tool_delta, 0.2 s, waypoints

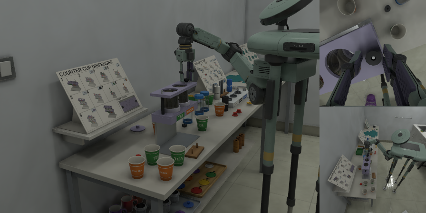R 122 355 1649, 0 100 1, 82 0 57, 39. Base. Camera 682, -1 29 96, 100 4 0

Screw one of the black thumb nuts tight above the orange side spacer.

R499500500500500447500 B500500500
